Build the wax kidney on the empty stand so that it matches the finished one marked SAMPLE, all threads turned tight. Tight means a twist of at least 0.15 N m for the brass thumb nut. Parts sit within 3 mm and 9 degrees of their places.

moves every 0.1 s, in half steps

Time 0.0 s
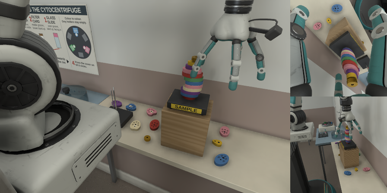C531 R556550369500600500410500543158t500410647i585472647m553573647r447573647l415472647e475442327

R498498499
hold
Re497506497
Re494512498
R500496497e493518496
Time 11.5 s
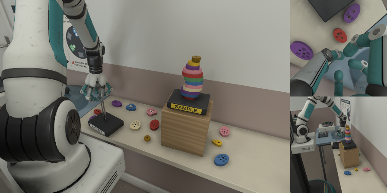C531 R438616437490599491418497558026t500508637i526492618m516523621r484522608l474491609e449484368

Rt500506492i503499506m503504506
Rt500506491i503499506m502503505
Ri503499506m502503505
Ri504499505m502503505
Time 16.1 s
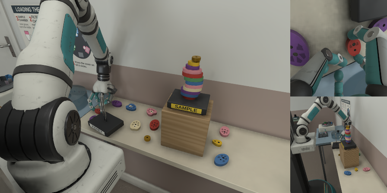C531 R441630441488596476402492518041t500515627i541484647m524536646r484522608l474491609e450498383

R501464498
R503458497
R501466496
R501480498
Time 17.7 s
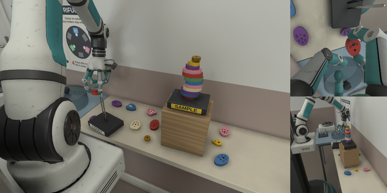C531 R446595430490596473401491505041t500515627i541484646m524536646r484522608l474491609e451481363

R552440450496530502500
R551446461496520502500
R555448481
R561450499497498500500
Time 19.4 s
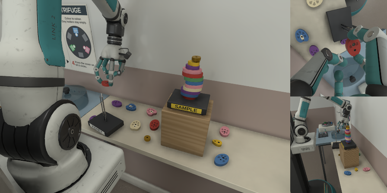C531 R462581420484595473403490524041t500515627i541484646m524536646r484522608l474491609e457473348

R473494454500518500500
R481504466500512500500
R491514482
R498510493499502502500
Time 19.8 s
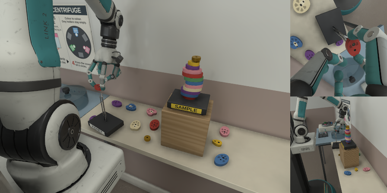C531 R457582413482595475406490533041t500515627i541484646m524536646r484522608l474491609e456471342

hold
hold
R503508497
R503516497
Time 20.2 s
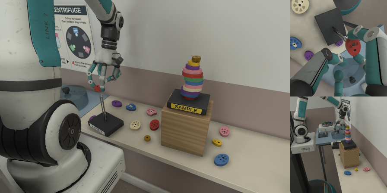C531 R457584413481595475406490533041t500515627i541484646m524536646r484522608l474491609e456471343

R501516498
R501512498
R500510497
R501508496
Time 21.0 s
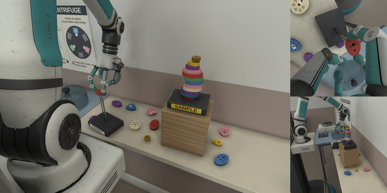C531 R457588413481595474406490533041t500515627i541484646m524536646r484522608l474491609e456472345

R500498497
hold
R500506497
R500512497499500502500
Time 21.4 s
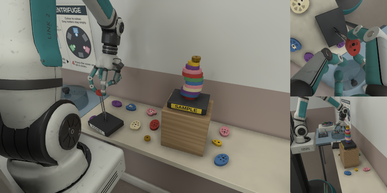C531 R457588413481595475406490533041t500515627i541484646m524536646r484522608l474491609e456472345

R500516497
R501514498
R501508498
hold
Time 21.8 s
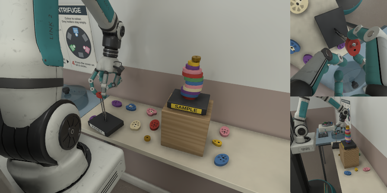C531 R457591413481595474406490533041t500515627i541484646m524535646r484522608l474491609e457473347

hold
hold
R500514497502500501500
R500532497502500504500
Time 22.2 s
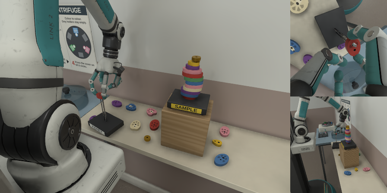C531 R457593413480595475406489533041t500515627i541484646m524535646r484522608l474491609e457473348

R500556497
R500572497
R500582497
R501584498
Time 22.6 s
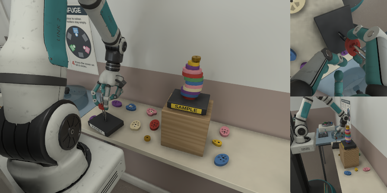C531 R457605413479594475406488533040t500515627i541483646m524535646r484522608l474491609e458477357

R501574498
R500560497
R500542497
R500526497
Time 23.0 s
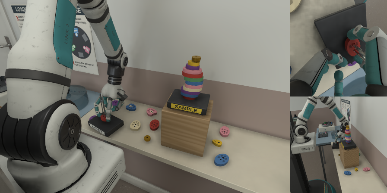C531 R457621413479594475406488533040t500515627i541483646m524535646r484522608l474491609e460483366

hold
hold
hold
Ri508498501m505506501
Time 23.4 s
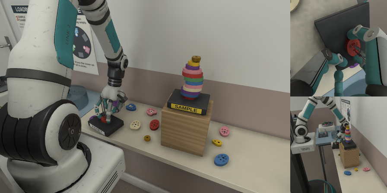C531 R457623413479595475406488533040t500515627i541483646m524535646r484522608l474491609e460484366

hold
Ri508498501m505507501
R501500498i507498500m504506500
Ri506499500m504505500
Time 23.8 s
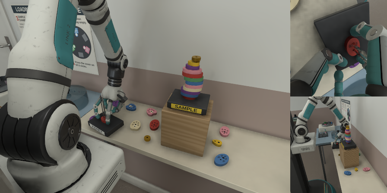C531 R457623413479595475406488533046t500515627i549482647m529541647r484522608l474491609e460484366

Ri506500499m504504500
Ri505500499m504504499
Ri503501500
hold
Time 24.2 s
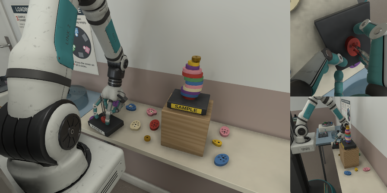C531 R457623413479595475406488533051t500515627i556481647m534547646r484522608l474491609e460484366

Rm501501500
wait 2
R500482497
R500466497
R500444497
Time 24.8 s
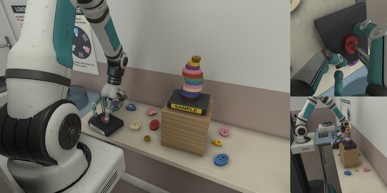C531 R457620413479595475406488533051t500515627i556482647m534548646r484522608l474491609e460482364

R503426497
R504408495
R504400493500502500500
R505392488
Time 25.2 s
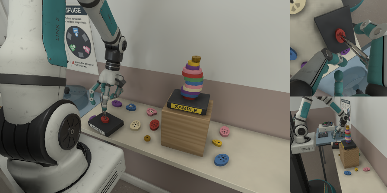C531 R457601413479595476407488533051t500515627i556482647m534548646r484522608l474491609e458475352

R507392482499502502500
R516402472499502502500
R528416461
R543438442497496500500
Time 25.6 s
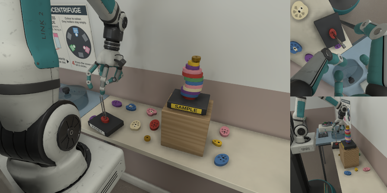C531 R461580407478595476407487535051t500515627i556482647m534548646r484522608l474491609e456469336

R559458427497488500500
R575478414497482500500
R584488406498476499500
R590496405498472499500
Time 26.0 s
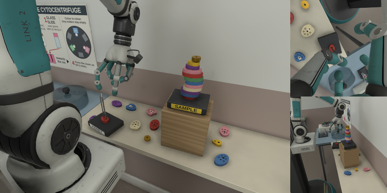C531 R473574392480594473404487526051t500515627i556482647m534548646r484522608l474491609e455467323

R594502407498472499500
R598506408498474499500
R598506408498476499500
R600508412498478499500
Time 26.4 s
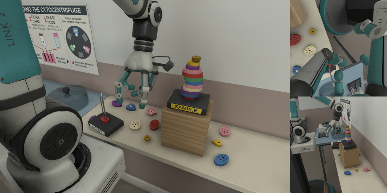C531 R496575370486594470401487505051t500515627i556482647m534548646r484522608l474491609e452467316

R603508414497480497500
R608510415497484497500
R611508418
R615508425500498497500
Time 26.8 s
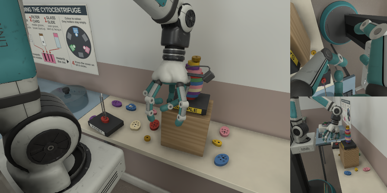C531 R518576352490594468401487495051t500515627i556482647m534548646r484522608l474491609e455467318

R620510431500506497500
R624514439497514497500
R623518449497520497500
R618526468498528499500
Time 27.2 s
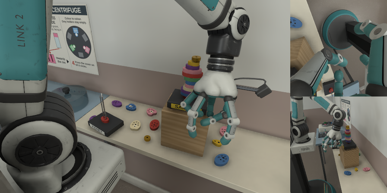C531 R541578340488594468401488502051t500515627i556482647m534548646r484522608l474491609e471469323

R610534487498532499500
R595546514498534499500
R579558537500534497500
R559574560500532497500
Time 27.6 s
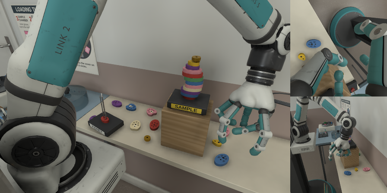C531 R564588341479594472405488529051t500515627i556482647m534548646r484522608l474491609e494479329

R544586576500530497500
R530594580498526499500
R518594575498522499500
R510584560501516498500
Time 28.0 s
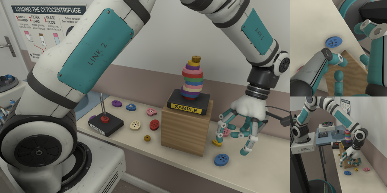C531 R572607357474593475413489548051t500515627i556482647m534548646r484522608l474491609e509493339

R503572539501510498500
R499552520
R498534509501502498500
R499514504
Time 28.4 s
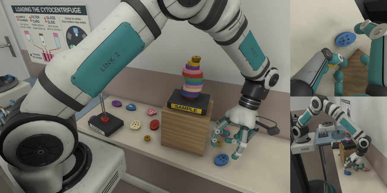C531 R572619362473593476415489552051t500515627i556482647m534548646r484522608l474491609e515500344

hold
R498498499
hold
hold
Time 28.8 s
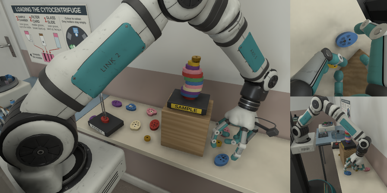C531 R572620363474594477415489552051t500515627i556482647m534548646r484522608l474491609e515500344

hold
R497498500
hold
R497498500
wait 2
R498510499500502500500
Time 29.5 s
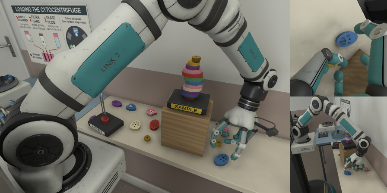C531 R572620363474594477415489552051t500515627i556482647m534548646r484522608l474491609e515500344

R500524500
R501536498500502500500
R501542498501502498500
R498534499501502498500
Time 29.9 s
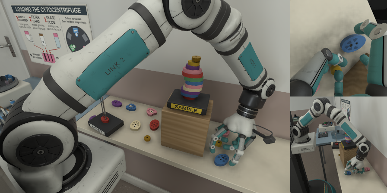C531 R573628363473594478416489553051t500515627i556482647m534548646r484522608l474491609e517504345

R498520499
R498508499
hold
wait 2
Ri493502500m497495500
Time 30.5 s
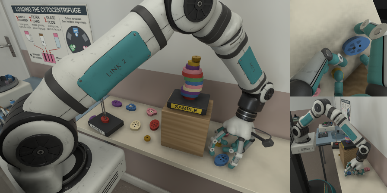C531 R573630363473594478416489553051t500515627i556482647m534548646r484522608l474491609e518506345

hold
Ri493502500m497495500
Ri494502500m497496500
Ri494502500m497496501
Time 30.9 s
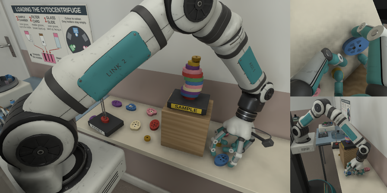C531 R573630363473594478416489553047t500515627i548484647m531542647r484522608l474491609e518506345

Ri494502500m497496501
Ri495502500m497496500
Ri495502500m496495500
Ri495502500m496495500
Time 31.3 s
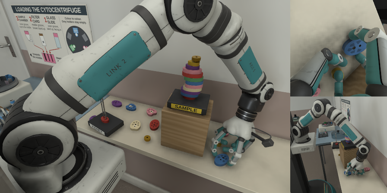C531 R573630363473594478416489553043t500515627i542486647m527538647r484522608l474491609e518506345

Ri495502500m497495500
Ri494502499m497495500
Ri494502499m497494499
R498496499i494503499m497493498
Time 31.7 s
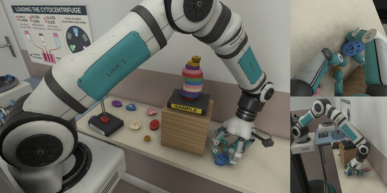C531 R573630363473594478416489553040t500515627i538486647m524535647r484522608l474491609e518506345

R498480499i494505498m498492498
R498464499i495507498m499491498
R497460500i495508498
R497466500
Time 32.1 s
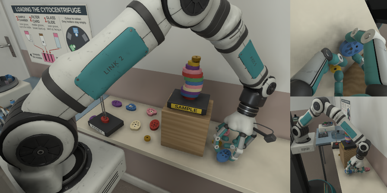C531 R573625363474594478416489553039t500515627i535486647m522533647r484522608l474491609e516502344

R498480499
hold
hold
hold
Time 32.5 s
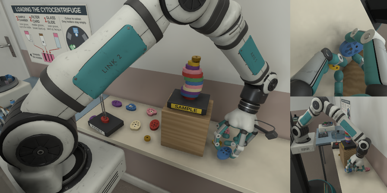C531 R573622363473594478416489553039t500515627i535486646m522533647r484522608l474491609e516501344

R498480496
R497458487500502500500
R493434468500506500500
R490418447499512502500
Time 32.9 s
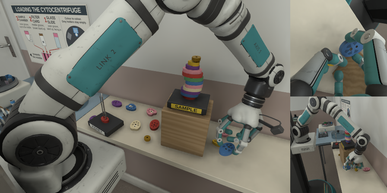C531 R572612358473594478418489556039t500515627i534486646m522533647r484522608l474491609e513497341

R479412428499516502500
R470412420499520502500
R454418425499522502500
R439426436497524503500
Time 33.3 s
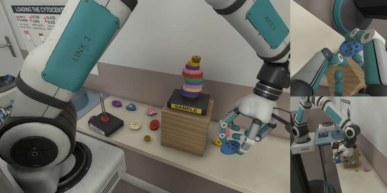C531 R564594343469593483428489568039t500515627i534486646m522533647r484522608l474491609e502484330

R421436457497524503500
R406446476499524502500
R392454498499526502500
R384462517499528504500
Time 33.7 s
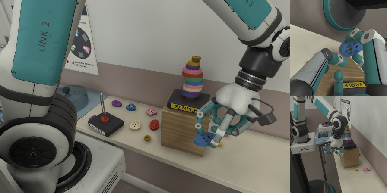C531 R543583339466593488442489581039t500515627i534486646m522533647r484522608l474491609e484473324

R384470536499528504500
R388478547500528503500
R393484559500530503500
R399486567500532503500
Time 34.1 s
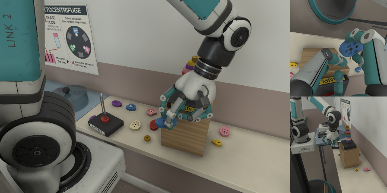C531 R520579350463593496461489591039t500515627i534486646m522533647r484522608l474491609e465468320

R405490577500534503500
R408494582500534503500
R411496585502534504500
R414496587502534504500
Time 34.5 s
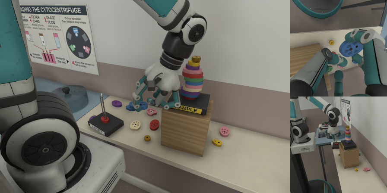C531 R500578368462592505485488598039t500515627i534486646m522533647r484522608l474491609e453467316

R412496586502532504500
R410496586503530503500
R407498583503530503500
R406498581502528504500
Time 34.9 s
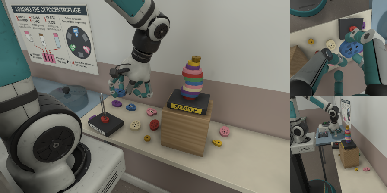C531 R480577386463592514508488599039t500515627i534486646m522533647r484522608l474491609e448467311

R407502576503526503500
R411506569503524503500
R425514555503518503500
R444520542502514501500
